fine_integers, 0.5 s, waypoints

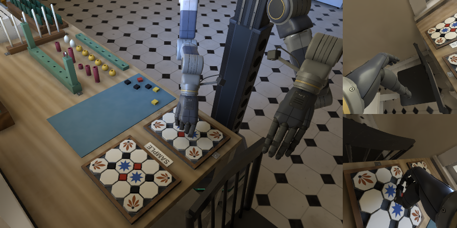R 436 154 42, 0 0 -100, 77 64 0, 8, tips 18 30 107, 18 62 108, 7 45 63, -10 43 55, -22 42 50. L 422 420 231, 0 0 -100, -98 -19 0, 96, tips 15 12 123, 21 -106 124, 4 -106 125, -13 -107 122, -28 -104 102. Base. Camera 952 539 741, -53 -49 -69, -71 71 4
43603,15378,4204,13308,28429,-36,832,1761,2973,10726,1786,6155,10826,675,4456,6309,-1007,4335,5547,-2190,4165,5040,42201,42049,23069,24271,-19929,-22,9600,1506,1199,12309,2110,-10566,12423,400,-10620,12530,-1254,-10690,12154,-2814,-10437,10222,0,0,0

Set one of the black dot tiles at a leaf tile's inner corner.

44794,18647,2916,12029,29021,66,0,1748,3494,10446,1909,5483,10495,676,4463,6309,-1021,4363,5533,-2148,4166,5034,42194,42047,23068,24271,-19932,-23,9600,1506,1199,12309,2110,-10566,12423,400,-10620,12530,-1254,-10690,12154,-2814,-10437,10222,1,-1,1
